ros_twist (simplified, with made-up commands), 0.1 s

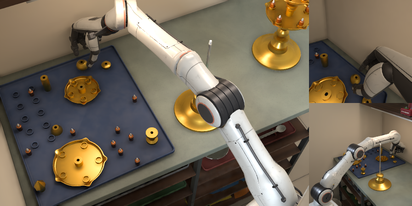R 894 124 59, -1 29 -96, 99 12 3, 30, tips 21 31 177, 22 103 178, 9 62 106, -14 57 94, -30 55 84. Base. Camera -40 506 1182, 46 -34 -82, -60 -80 -1

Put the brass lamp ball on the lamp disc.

twist: {linear: {x: 0.002, y: 0.024, z: -0.088}, angular: {x: 0.00, y: 0.00, z: 0.00}}
gripper: {position: 0.030}
thumb: {thumb_x: 0.000, thumb_y: 0.000, thumb_z: 0.000}
index: {index_x: 0.000, index_y: 0.000, index_z: 0.000}
middle: {middle_x: 0.000, middle_y: 0.000, middle_z: 0.000}
ring: {ring_x: 0.000, ring_y: 0.000, ring_z: 0.000}
little: {little_x: 0.000, little_y: 0.000, little_z: 0.000}
cmd_vel: {linear: {x: 0.000, y: 0.000}, angular: {z: 0.00}}
